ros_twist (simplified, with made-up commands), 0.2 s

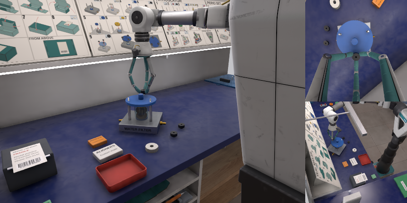R 650 -209 148, 0 0 -100, 99 11 0, 21, tips 0 -17 199, 15 9 200, -15 9 199. Base. Camera -56 272 408, 75 -56 -35, -60 -80 -2

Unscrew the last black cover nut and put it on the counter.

twist: {linear: {x: 0.006, y: 0.001, z: 0.007}, angular: {x: 0.00, y: 0.00, z: 0.00}}
gripper: {position: 0.007}
thumb: {thumb_x: 0.000, thumb_y: 0.000, thumb_z: 0.000}
index: {index_x: 0.000, index_y: 0.000, index_z: 0.000}
middle: {middle_x: 0.000, middle_y: 0.000, middle_z: 0.000}
cmd_vel: {linear: {x: 0.000, y: 0.000}, angular: {z: 0.00}}
